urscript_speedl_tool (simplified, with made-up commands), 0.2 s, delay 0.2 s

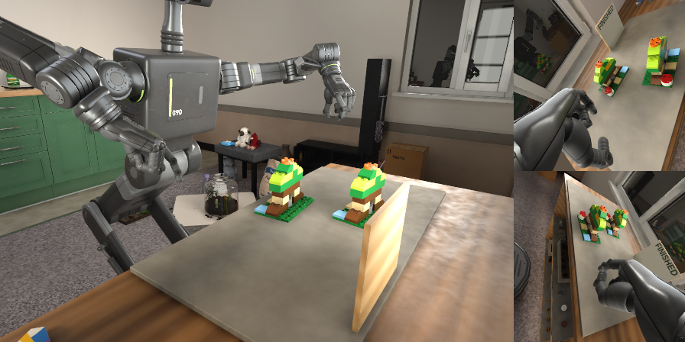R -213 227 614, 0 100 -1, 95 0 32, 0, tips 33 78 94, 29 110 121, 5 41 64, -10 37 59, -22 38 55. L 240 169 1036, 0 100 0, -31 0 95, 27, tips 16 -18 106, 16 -76 108, 6 -44 75, -10 -40 66, -22 -39 60. Base. Camera 1117, 0 31 95, 100 -1 0

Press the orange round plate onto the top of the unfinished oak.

halt
